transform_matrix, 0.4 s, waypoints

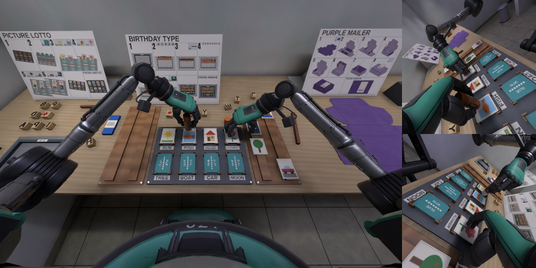R 447 -158 42, 0 -4 -100, -1 100 -4, 66, tips 15 6 124, 24 87 125, 7 86 125, -10 41 61, -22 40 57. L 451 52 98, -1 0 -100, -1 100 0, 18, tips 14 -31 124, 24 -65 125, 6 -63 125, -10 -43 55, -22 -42 50. Base. Head 0 48. Camera 127 0 493, 57 0 -82, 0 -100 0
right matrix: -1.000 -0.006 0.002 0.447 -0.006 0.999 -0.040 -0.158 -0.002 -0.040 -0.999 0.042; gripper: 0.066; thumb: 0.015 0.006 0.124; index: 0.024 0.087 0.125; middle: 0.007 0.086 0.125; ring: -0.010 0.041 0.061; little: -0.022 0.040 0.057
left matrix: -1.000 -0.006 -0.005 0.451 -0.006 1.000 -0.003 0.052 0.005 -0.003 -1.000 0.098; gripper: 0.018; thumb: 0.014 -0.031 0.124; index: 0.024 -0.065 0.125; middle: 0.006 -0.063 0.125; ring: -0.010 -0.043 0.055; little: -0.022 -0.042 0.050
base: 0.000 0.000 0.000
head: 0.001 0.846

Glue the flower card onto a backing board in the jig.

right matrix: -1.000 -0.007 0.000 0.447 -0.007 0.999 -0.048 -0.164 0.000 -0.048 -0.999 0.034; thumb: 0.015 0.007 0.125; index: 0.024 0.086 0.125; ring: -0.010 0.041 0.063; little: -0.022 0.040 0.058
left matrix: -1.000 0.000 -0.002 0.450 0.000 1.000 -0.006 0.052 0.002 -0.006 -1.000 0.098; gripper: 0.003; thumb: 0.017 -0.057 0.114; index: 0.021 -0.050 0.119; middle: 0.006 -0.050 0.119; ring: -0.010 -0.043 0.056; little: -0.021 -0.041 0.052
head: 0.001 0.844
